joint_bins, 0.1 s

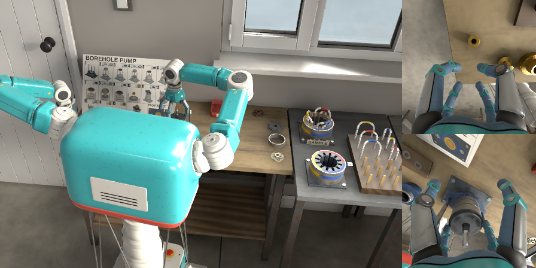R joints 102 29 -79 90 -83 84 -2, 453 -8 142, 5 2 -100, -12 -99 -2, 104, tips 0 -69 123, 69 0 123, 0 48 126, -64 0 124. L joints 81 109 -96 138 -91 64 6, 287 418 60, -1 0 -100, 79 -62 0, 42, tips 0 28 123, 27 0 123, 0 -28 123, -27 0 123. Torso joints 324. Camera -933 -469 1247, 74 18 -65, 25 -97 2

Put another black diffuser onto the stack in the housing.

128 128 128 128 128 128 128 234 128 128 128 128 128 128 128 131 127 127 128 128 128 128 128 128 128 128 128 86 128 128 128 128 128 128 128 128 128 128 128 128 128
